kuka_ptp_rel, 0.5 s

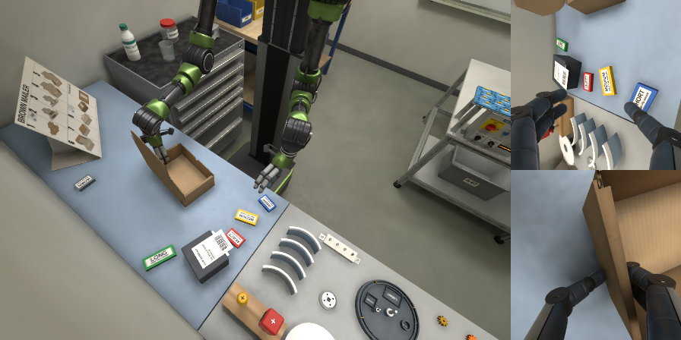R joints -12 26 61 -23 -101 -59, 602 -130 879, 8 20 -98, 34 92 22, 7, tips 0 5 141, 12 27 145, -12 32 146. L joints 23 -5 116 4 -107 -28, 502 333 994, 71 -10 -70, -70 6 -71, 79, tips 0 49 145, 12 -48 146, -12 -48 147. Torso joints 750. Base. Camera 895 521 1711, -49 -29 -82, -59 80 7

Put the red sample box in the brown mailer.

R: PTP_REL {A1 2.85, A2 -4.27, A3 17.38, A4 1.84, A5 -10.34, A6 -0.13}
R: GRIP(68.1)
R: SET_thumb({thumb_x 0.0, thumb_y -40.9, thumb_z 4.4})
R: SET_index({index_x 0.0, index_y 19.9, index_z 1.4})
R: SET_middle({middle_x 0.0, middle_y 18.9, middle_z 1.2})
L: PTP_REL {A1 -2.64, A2 15.54, A3 -22.62, A4 17.97, A5 0.75, A6 45.02}
L: GRIP(81.3)
